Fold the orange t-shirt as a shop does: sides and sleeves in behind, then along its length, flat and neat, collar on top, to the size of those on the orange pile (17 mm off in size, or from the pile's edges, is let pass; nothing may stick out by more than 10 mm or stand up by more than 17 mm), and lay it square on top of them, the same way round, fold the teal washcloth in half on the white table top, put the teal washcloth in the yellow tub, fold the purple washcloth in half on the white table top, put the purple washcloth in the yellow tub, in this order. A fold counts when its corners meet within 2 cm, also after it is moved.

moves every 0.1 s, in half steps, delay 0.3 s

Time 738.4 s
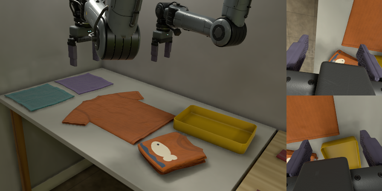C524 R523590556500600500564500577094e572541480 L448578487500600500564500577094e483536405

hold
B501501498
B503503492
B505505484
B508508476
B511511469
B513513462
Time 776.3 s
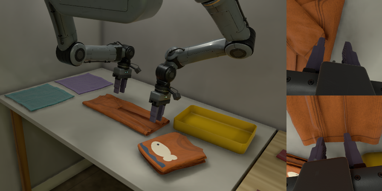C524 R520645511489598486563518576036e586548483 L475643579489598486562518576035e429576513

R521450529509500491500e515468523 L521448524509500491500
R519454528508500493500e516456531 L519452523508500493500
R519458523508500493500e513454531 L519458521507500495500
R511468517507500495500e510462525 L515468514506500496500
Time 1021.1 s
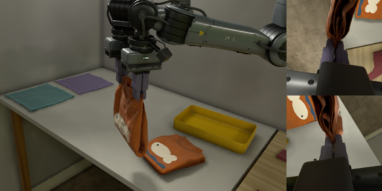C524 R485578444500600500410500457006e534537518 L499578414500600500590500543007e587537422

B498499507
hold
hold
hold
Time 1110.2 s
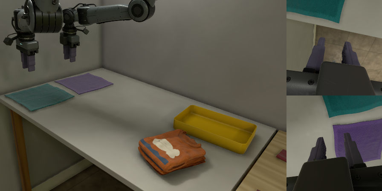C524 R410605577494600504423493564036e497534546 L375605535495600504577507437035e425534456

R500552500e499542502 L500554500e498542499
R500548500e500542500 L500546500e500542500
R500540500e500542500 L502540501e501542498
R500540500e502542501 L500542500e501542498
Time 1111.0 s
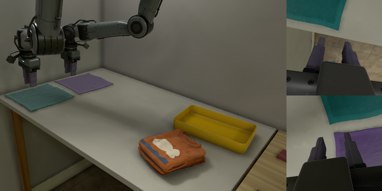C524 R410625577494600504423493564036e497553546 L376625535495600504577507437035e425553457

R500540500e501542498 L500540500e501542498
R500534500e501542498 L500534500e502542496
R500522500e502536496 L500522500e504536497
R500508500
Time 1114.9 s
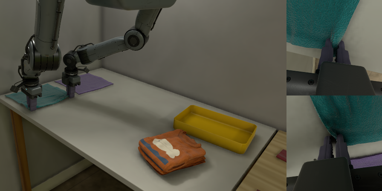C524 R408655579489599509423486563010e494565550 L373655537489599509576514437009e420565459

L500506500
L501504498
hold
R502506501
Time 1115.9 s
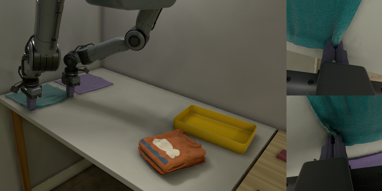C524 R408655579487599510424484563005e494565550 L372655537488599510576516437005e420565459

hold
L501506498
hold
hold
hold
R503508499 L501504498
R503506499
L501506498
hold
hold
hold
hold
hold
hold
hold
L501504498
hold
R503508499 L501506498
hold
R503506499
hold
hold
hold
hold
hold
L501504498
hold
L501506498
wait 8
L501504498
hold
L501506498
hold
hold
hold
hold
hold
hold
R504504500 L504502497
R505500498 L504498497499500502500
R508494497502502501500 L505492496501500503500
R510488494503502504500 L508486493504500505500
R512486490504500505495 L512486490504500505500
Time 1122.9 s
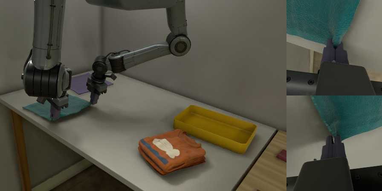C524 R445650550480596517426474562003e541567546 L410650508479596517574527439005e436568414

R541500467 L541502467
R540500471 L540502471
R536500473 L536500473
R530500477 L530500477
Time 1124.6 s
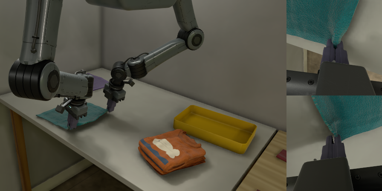C524 R466650534480596517426473562003e554562551 L431650491479596517574527439005e435563401

R486482511496498498500 L487484507497500496500
R485476512497500496500 L485478512497500496500
R481472515497500496500 L482474513497500496500
R475472519496500495500 L478474516497498496500
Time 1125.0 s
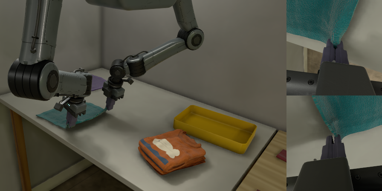C524 R464647536481597516425475561003e554561551 L429647493480597516574525438005e434563401

R475474519496500494500 L478476516496498495500
R475474519496500494500 L476478517496500495500
R474474520496498495500 L475476519496500494500
R475474519496498495500 L477476518496498494500
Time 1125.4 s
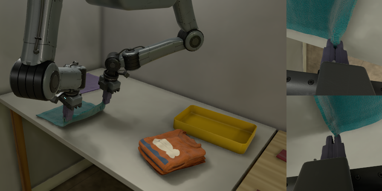C524 R459641539484598513424479562003e553563548 L425642496483598513576521438005e435564403

R475472519496500494500 L477476518496498495500
R473472522496500494500 L475474519496500495500
R471472521495500493500 L475474519495500493500
R475474519493500492500 L477476518494500490500
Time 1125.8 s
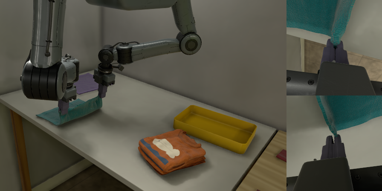C524 R455636543488599510423484562002e551565543 L420637499487599510577517438005e439565406

R475478519494498490500 L477478518491498491500
R475482519494498490500 L477482519491498491500
R474490520492500489500 L475490519492500489500
R476500521492500489500 L477500518492500489500
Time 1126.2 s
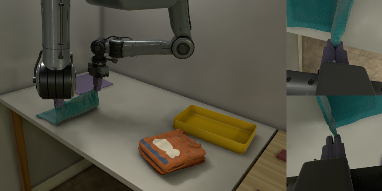C524 R449630547493600506422491562002e543568535 L415632503493600506578509438005e444567413

R474510520492500489500 L477510518491498491500
R474516520492500489500 L476516517491498491500
R475522519491498491500 L474522516492500489500
R475528519493498492500 L476524517494500490500
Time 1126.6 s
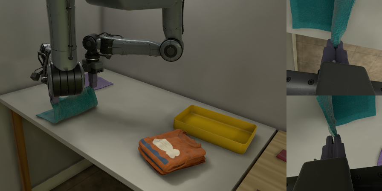C524 R442629552502600499422502562002e529571530 L409631508501600499579498438005e446570427

R475530519494500490500 L477526518493498492500
R474530520492500489500 L476528517491498491500
R474530520492500489500 L475528519492500489500
R474530520494500490500 L475528519492500489500
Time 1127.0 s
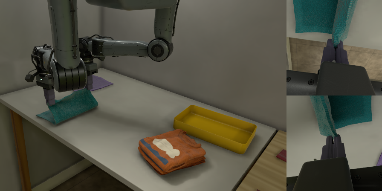C524 R437635557510599493422512561002e516571531 L404636512509599493579489439005e445571438

R475532519493498492500 L477528518491498491500
R475532519491498491500 L477528518493498492500
R475530519492500489500 L477528518494500490500
R477528519494500490500 L477526515494500490500
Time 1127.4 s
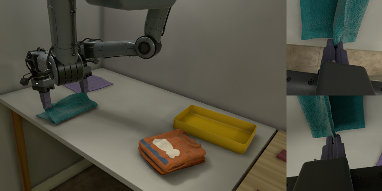C524 R432641561517598488423521560002e507570534 L399642515516598487578479440005e441571447

R480524517495500493500 L481522515495500493500
R485522512494500495500 L486520511494500495500
R487518509496500495500 L488516510496500495500
R489512508497500496500 L489512508497498496500
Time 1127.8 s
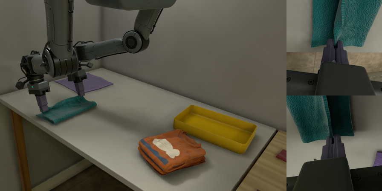C524 R426648565524595483424530558002e493567539 L394648519523596482576471442005e434568458

R493508505 L492508503497498496500
R496506503499500497500 L496506503
hold
hold
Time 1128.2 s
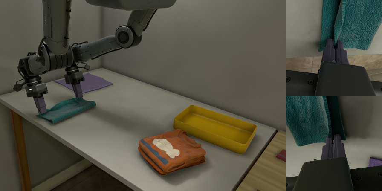C524 R423651567527594480425534557002e484562544 L391651521527594479575466444005e427565466

hold
hold
hold
R495502504 L498502499
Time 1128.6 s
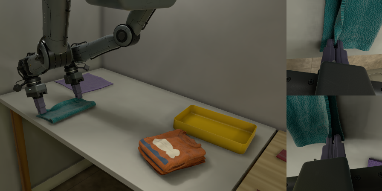C524 R423652567528594480425535557002e483562545 L391652521527594479575466444005e427565466

R492504507500500500511 L497504501500500500508
R492502507 L496502503
R494502504500500500523 L495500504500500500520
R494500504501500503500 L494500504503500504500
R489496508504500506530 L490498506504500505512
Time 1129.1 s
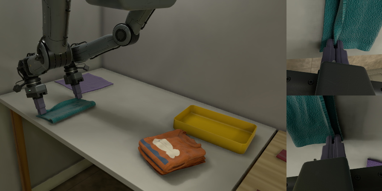C524 R422652568528594480425535557002e481561546 L391652521527594479575466444005e427564467

R491496509505500507500 L489496508505500507500
R489496508505500507500 L487494512505500507500
R490494506507500508500 L487494509507500508500
R490492506508498511500 L486492511508500511500
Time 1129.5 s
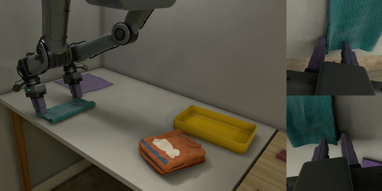C524 R421652569526595481425532557034e481560547 L390652522525595481576468443035e426564467

R493488505506498510500 L489488508506500510500
R495484504505500507500 L491482509505500507500
R499476502504500506500 L493476505504500506500
R505474496504500505500 L497474501504500505500
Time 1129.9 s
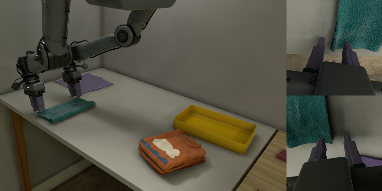C524 R418651571519597486422524558035e484562545 L386650524519597486578477442035e427565465

R510476494503500504500 L505476496503500504500
R511478492501500503500 L507478495503500504500
R507486495
L502496501
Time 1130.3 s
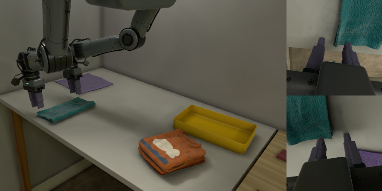C524 R418646571515598490421518559035e490565543 L385646526514598489579482441035e429567461

hold
hold
hold
hold
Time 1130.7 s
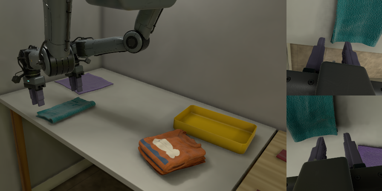C524 R420643570513599490421517559035e493567541 L386643525512599490579484441035e431568459

R498500499502500501500
hold
hold
hold
hold
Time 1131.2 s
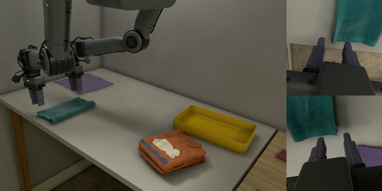C524 R420643570513599490421516559035e493567541 L386642525512599491579484441035e431568459

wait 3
R500502500 L501502498
R501504498 L503506499
R503510495 L505510498
R503514490 L506514496
R504518488 L509520496
R503522490501500503500 L509524496501500503500
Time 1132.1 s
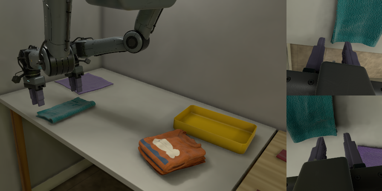C524 R420643569513599491421516559035e494567541 L386643525512599490579484441035e431568459

R504524493 L508524497
R503526495 L506526496
R502526496 L501526498
R501524498 L500524500
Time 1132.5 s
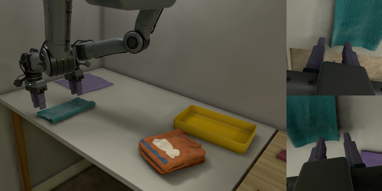C524 R420647567512599491421515559035e494567540 L388647524512599491579485441035e432568458

R503522499 L501520498
R500518500 L501516498
R500512500 L500512500
R500508500 L500508500
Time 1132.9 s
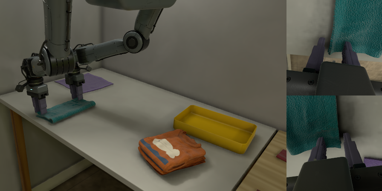C524 R421654566512599491421515559035e493566541 L389653524511599491579485441035e431568459

hold
hold
R504506497500500500496 L501504498500500500496
R505504496499500497500 L505504496499500497500
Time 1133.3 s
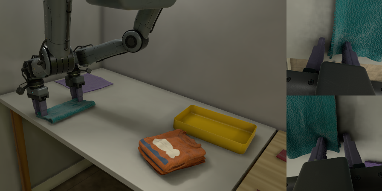C524 R421655566512599491421515559034e492566541 L389655524511599491579486441035e431567460

R508502493497500496491 L507502495497500496491
R511502492496500495500 L508502493496500495500
R510502494496500494489 L511502492496500495485
R506502496496500494500 L507502495496500495500
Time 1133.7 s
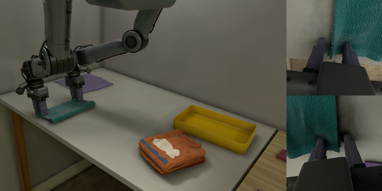C524 R421655566513599491421516559035e493566541 L389655524512599491579485441035e431567459

R506502496497500496492 L505502496496500495493
R507502495497500496500 L505502494496500495500
R509504496496500495496 L508504493498500495495
R509504496496500494500 L508504493498500495500
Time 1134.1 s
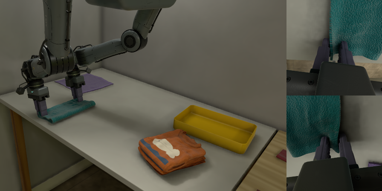C524 R422655565516598488422520559014e491566541 L390655523516598488579480441015e431567461

R506504496498500495495 L505504494496500495497
R506504496497500496500 L505506496496502495500
R505504498497502496500 L505506496497500496500
L505506496
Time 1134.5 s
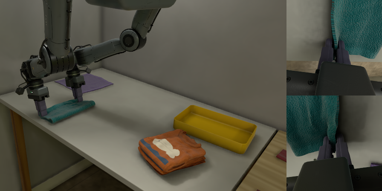C524 R423655564520597486422524558007e490565542 L391655522519597486578476442007e430567462

hold
hold
hold
L505508496
R505506498
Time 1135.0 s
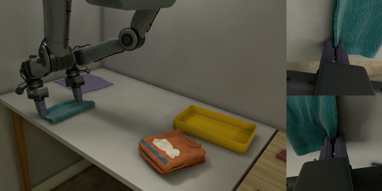C524 R423655564521597485423526558007e489565542 L391655522521597485577474442007e429566463

hold
R505504498 L505506496
hold
hold
hold
L505508496
hold
R505506498
L505506496
hold
hold
R505504498 L505508496
hold
hold
hold
R505506498 L505506496
hold
hold
L505508496
R505504498
hold
hold
R505506498 L505506496
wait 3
L505508496
hold
hold
R505504498
hold
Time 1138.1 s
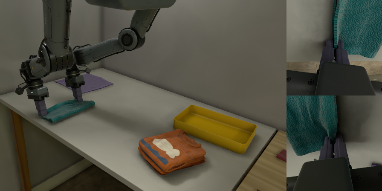C524 R423655564521597485423526558007e489565542 L391655522521597485577474442007e429566463

hold
R505506498 L505506496
hold
L505508496
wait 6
R505504498
hold
L505506496
R505506498
hold
L505508496
hold
hold
R506502496 L505504496
R506496496500498500500 L505500494
R508488497501498503500 L507490495501502503500
R508480497 L507480495
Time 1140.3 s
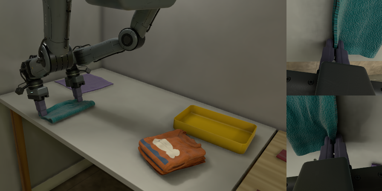C524 R423655564521597485423526558007e489565542 L391655522521597485577474442007e429566463

R510472494503500504500 L508470493503500504500
R508462493504500505500 L508464493504500505500
R513460491505502507500 L513462488505500507500
R517460489505502507500 L515460488505500507500
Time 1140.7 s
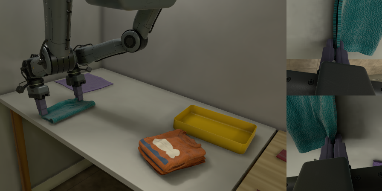C524 R425651564519597485422524558006e494567539 L393652521519597485577476441007e433568459

R522462484505502507500 L520460488505502507500
R522462484507502508500 L518462487507502508500
R524464483507502508500 L522464484507502508500
R525466481505500507500 L524466483505502507500
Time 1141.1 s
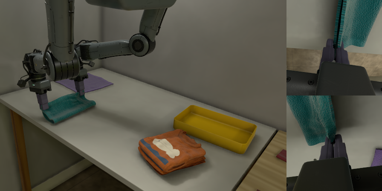C524 R427643562515598489422519559006e501569536 L395644519515598489578482441007e437570452

R525468481504500506500 L524468483504502506500
R526470480504502506500 L524470483504502506500
R529472479504502505500 L526472480504502506500
R531474478504502505500 L529474479504502505500
